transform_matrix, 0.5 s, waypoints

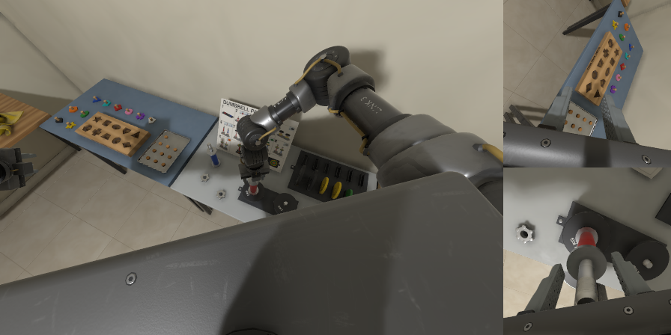R 399 -95 198, 0 0 -100, -2 -100 0, 64. L 538 609 392, 65 28 -71, 76 -25 60, 40. Base. Head -14 62. Camera 113 -15 861, 46 -11 -88, -24 -97 0
right matrix: 1.000 -0.018 0.003 0.399 -0.018 -1.000 -0.004 -0.095 0.003 0.004 -1.000 0.198; gripper: 0.064
left matrix: 0.006 0.763 0.646 0.538 0.927 -0.247 0.283 0.609 0.375 0.597 -0.709 0.392; gripper: 0.040
base: 0.000 0.000 0.000
head: -0.241 1.080

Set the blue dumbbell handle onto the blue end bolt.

right matrix: 0.987 -0.162 0.004 0.431 -0.162 -0.987 -0.004 -0.095 0.005 0.003 -1.000 0.266
left matrix: 0.006 0.763 0.646 0.538 0.927 -0.247 0.283 0.609 0.376 0.597 -0.709 0.393
